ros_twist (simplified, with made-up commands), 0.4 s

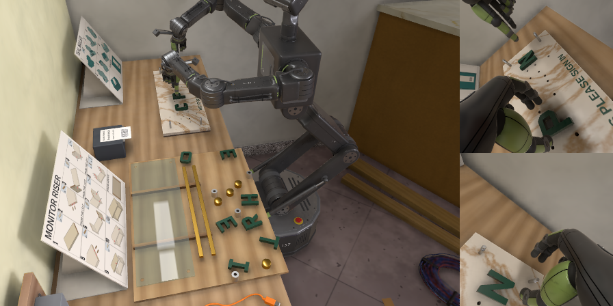R 437 -402 109, -1 0 -100, 0 -100 0, 50, tips 15 14 124, 24 79 125, 6 79 125, -10 40 66, -22 39 59. L 467 -182 63, -1 1 -100, 0 100 1, 49, tips 15 -14 124, 24 -78 125, 6 -79 125, -10 -41 65, -22 -40 58. Base. Camera 562 1364 984, -17 -74 -65, -98 21 1

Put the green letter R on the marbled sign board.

right_twist: {linear: {x: 0.000, y: 0.000, z: 0.000}, angular: {x: 0.00, y: 0.00, z: 0.00}}
right_gripper: {position: 0.049}
right_thumb: {thumb_x: 0.000, thumb_y: 0.000, thumb_z: 0.000}
right_index: {index_x: 0.000, index_y: 0.000, index_z: 0.000}
right_middle: {middle_x: 0.000, middle_y: 0.000, middle_z: 0.000}
right_ring: {ring_x: 0.000, ring_y: 0.000, ring_z: 0.000}
right_little: {little_x: 0.000, little_y: 0.000, little_z: 0.000}
left_twist: {linear: {x: 0.001, y: -0.001, z: 0.023}, angular: {x: 0.00, y: 0.00, z: 0.00}}
left_gripper: {position: 0.052}
left_thumb: {thumb_x: 0.000, thumb_y: 0.000, thumb_z: 0.000}
left_index: {index_x: 0.000, index_y: -0.003, index_z: 0.000}
left_middle: {middle_x: 0.000, middle_y: 0.000, middle_z: 0.000}
left_ring: {ring_x: 0.000, ring_y: 0.002, ring_z: 0.002}
left_little: {little_x: 0.001, little_y: 0.004, little_z: 0.005}
cmd_vel: {linear: {x: 0.000, y: 0.000}, angular: {z: 0.000}}
